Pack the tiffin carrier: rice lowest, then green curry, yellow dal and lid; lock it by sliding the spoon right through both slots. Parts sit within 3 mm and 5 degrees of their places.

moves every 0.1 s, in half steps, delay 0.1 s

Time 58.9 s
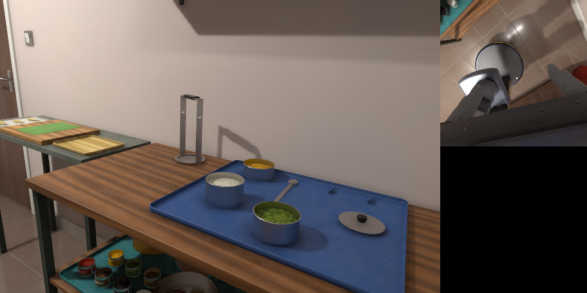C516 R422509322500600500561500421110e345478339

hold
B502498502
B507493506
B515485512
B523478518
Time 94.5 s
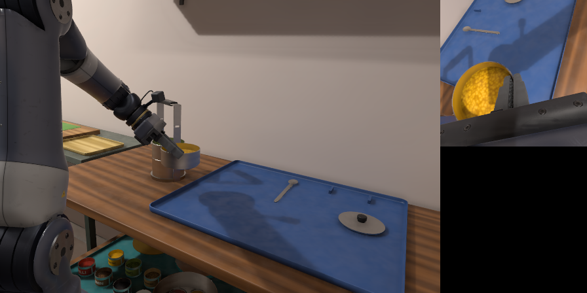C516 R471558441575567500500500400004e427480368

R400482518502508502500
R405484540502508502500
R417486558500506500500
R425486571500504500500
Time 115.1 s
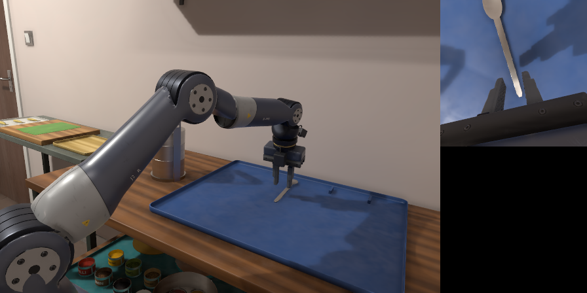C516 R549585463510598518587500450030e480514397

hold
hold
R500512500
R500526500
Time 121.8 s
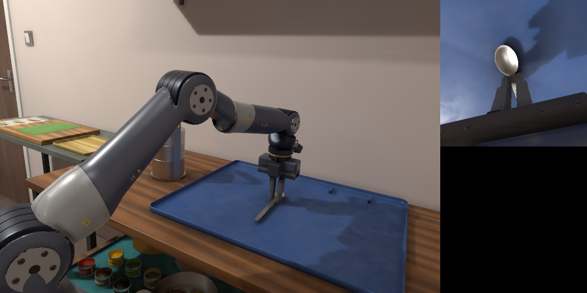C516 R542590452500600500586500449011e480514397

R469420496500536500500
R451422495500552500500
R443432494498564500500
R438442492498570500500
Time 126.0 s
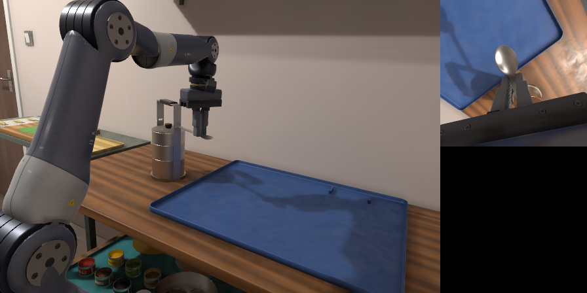C516 R484549460500600501419500441011e445488385

R471498538
R469498539
R469498539
R471498536
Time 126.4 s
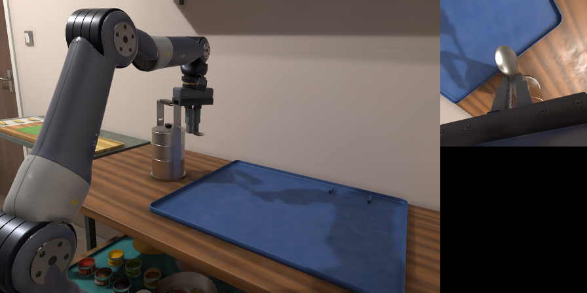C516 R477549469500600500419500441011e444491391

R474498534
R476500532
R476498530
R479498525
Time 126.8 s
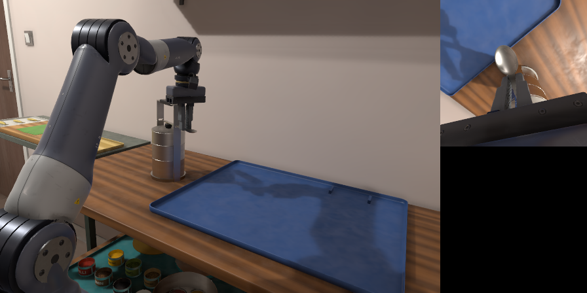C516 R471549478499600500419500441011e443495399

R485498520
R488498514
R493498507
hold
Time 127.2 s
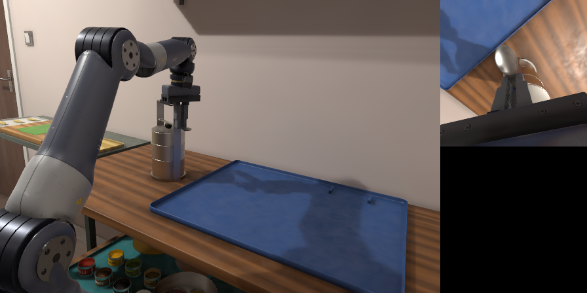C516 R468549482499600501419500441011e443497402

hold
hold
R499498496500502500510
hold
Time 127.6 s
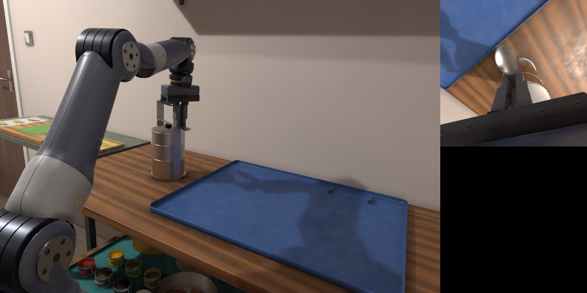C516 R467549483499600501419500441011e443497402

hold
R502498498
R502492498
R503480495
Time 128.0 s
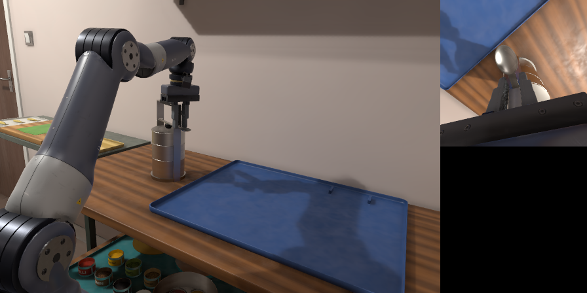C516 R467548483499600500419500441021e443497402

R512478482500500500479
R523486464
R532496453
R535496449
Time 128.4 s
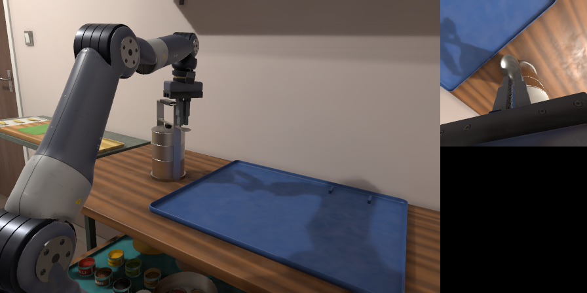C516 R471545478499600500419500441003e443495399

R532500453
R527506460
R518514473
R510524484
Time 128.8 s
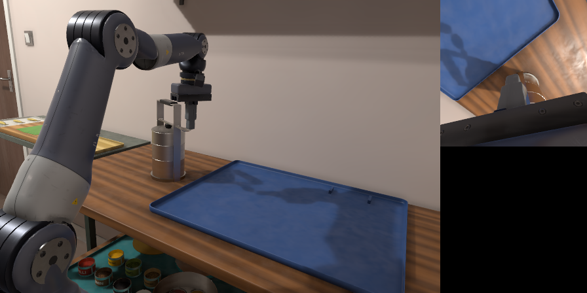C516 R477547469499600501419500442000e444491392

R501524496
R495512505
R491500511
R491498511
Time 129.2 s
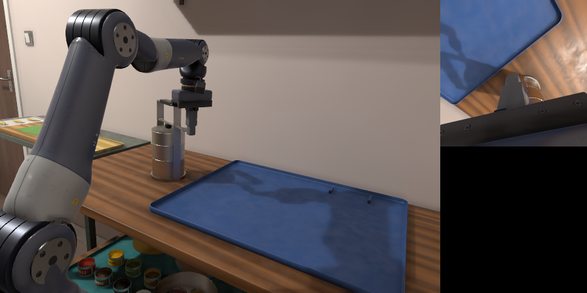C516 R477550469499600500419500441000e444491392

R491498511
R490498512
R493498507
hold
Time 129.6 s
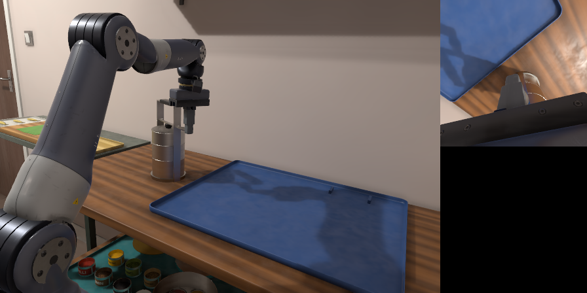C516 R475550472499600500419500441000e444492393

hold
R512488482500500500540
R524474466500500500540
R529452460500500500540
